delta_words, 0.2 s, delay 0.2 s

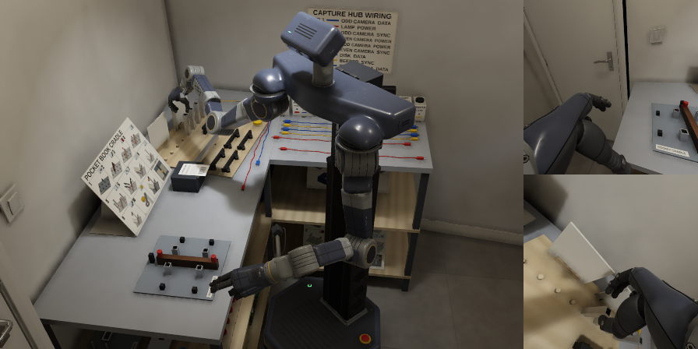R -421 1082 1978, 8 97 24, -95 1 31, 38, tips 15 20 124, 23 73 125, 6 74 125, -10 40 66, -21 39 59. L -136 1062 929, -45 80 38, 86 28 43, 96, tips 15 12 123, 23 -106 124, 6 -106 125, -10 -40 66, -21 -39 60. Base. Camera 1260, -3 60 80, 100 5 0

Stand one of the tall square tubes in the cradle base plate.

R left 3 down 19 away 50 tipaway 1 cw 1 open 1t500500500i500500500m500500500r500500500l499500500 L right 0t500500500i499500500m500500500r500500500l500500501 B500500500
